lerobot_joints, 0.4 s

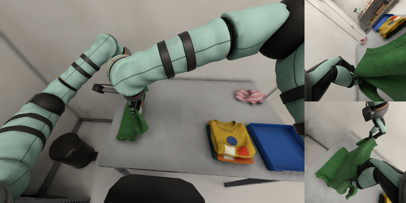R joints 120 24 -90 105 116 -88 142, 367 98 242, -29 11 -95, 94 -14 -30, 0, tips 14 33 105, 19 43 106, 3 40 105. L joints 65 40 -33 83 103 -81 -4, 593 96 242, 15 -11 -98, -39 91 -16, 0, tips 13 -33 105, 22 -40 105, 2 -38 106. Torso joints 268. Base. Camera 127 8 591, 64 6 -77, 8 -100 -1
{"right_j1.pos": 119.6, "right_j2.pos": 24.1, "right_j3.pos": -90.3, "right_j4.pos": 104.5, "right_j5.pos": 116.3, "right_j6.pos": -87.6, "right_j7.pos": 141.7, "right_grip.pos": 0, "right_thumb_x.pos": 13.6, "right_thumb_y.pos": 32.7, "right_thumb_z.pos": 104.9, "right_index_x.pos": 19.0, "right_index_y.pos": 42.8, "right_index_z.pos": 105.5, "right_middle_x.pos": 3.3, "right_middle_y.pos": 40.3, "right_middle_z.pos": 105.5, "left_j1.pos": 64.6, "left_j2.pos": 40.0, "left_j3.pos": -32.6, "left_j4.pos": 82.9, "left_j5.pos": 102.6, "left_j6.pos": -81.5, "left_j7.pos": -3.5, "left_grip.pos": 0, "left_thumb_x.pos": 12.9, "left_thumb_y.pos": -33.2, "left_thumb_z.pos": 104.7, "left_index_x.pos": 22.1, "left_index_y.pos": -39.5, "left_index_z.pos": 104.7, "left_middle_x.pos": 2.1, "left_middle_y.pos": -38.2, "left_middle_z.pos": 105.6, "t1.pos": 268.3, "forward.pos": 0.0, "left.pos": 0.0, "turn_left.pos": 0.0}

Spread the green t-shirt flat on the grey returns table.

{"right_j1.pos": 117.0, "right_j2.pos": 25.7, "right_j3.pos": -95.9, "right_j4.pos": 108.6, "right_j5.pos": 115.2, "right_j6.pos": -87.8, "right_j7.pos": 149.2, "right_grip.pos": 0, "right_thumb_x.pos": 14.8, "right_thumb_y.pos": 50.8, "right_thumb_z.pos": 97.7, "right_index_x.pos": 16.6, "right_index_y.pos": 30.1, "right_index_z.pos": 99.7, "right_middle_x.pos": 3.6, "right_middle_y.pos": 34.2, "right_middle_z.pos": 101.8, "left_j1.pos": 60.6, "left_j2.pos": 34.1, "left_j3.pos": -34.1, "left_j4.pos": 82.9, "left_j5.pos": 92.6, "left_j6.pos": -73.1, "left_j7.pos": -5.7, "left_grip.pos": 0, "left_thumb_x.pos": 14.6, "left_thumb_y.pos": -50.5, "left_thumb_z.pos": 97.7, "left_index_x.pos": 16.8, "left_index_y.pos": -30.1, "left_index_z.pos": 100.6, "left_middle_x.pos": 3.9, "left_middle_y.pos": -32.3, "left_middle_z.pos": 102.2, "t1.pos": 269.3, "forward.pos": 0.0, "left.pos": 0.0, "turn_left.pos": 0.0}
